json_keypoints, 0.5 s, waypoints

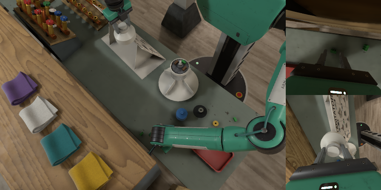R 446 -312 362, -1 1 -100, -100 8 1, 51. L 658 126 36, -1 0 -100, -2 -100 0, 42. Camera 757 266 1076, -19 -35 -92, -72 68 -11
{"right": {"points": [447.2, -313.0, 482.4, 481.5, -314.9, 362.1, 410.6, -309.4, 362.8]}, "left": {"points": [658.7, 125.4, 156.0, 657.3, 95.0, 35.9, 658.4, 156.7, 36.1]}}

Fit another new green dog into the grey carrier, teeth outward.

{"right": {"points": [447.4, -312.8, 482.6, 476.8, -314.5, 362.3, 415.7, -309.8, 362.9]}, "left": {"points": [657.1, 125.2, 139.0, 655.3, 115.1, 18.9, 658.4, 136.5, 19.0]}}
